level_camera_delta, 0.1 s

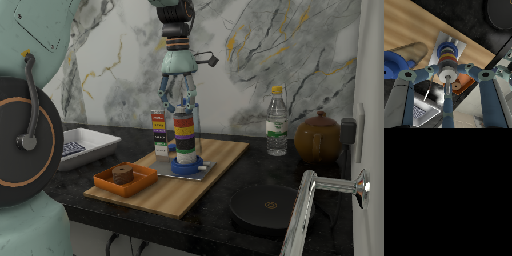R -38 170 802, 0 100 -1, -49 -1 -87, 42, tips 0 -29 147, 26 14 147, -24 14 146. Base. Camera 369, -2 28 96, 100 7 0

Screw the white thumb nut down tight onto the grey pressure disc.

R500500500500500500498t500503499i497499499m502499500 B500500500
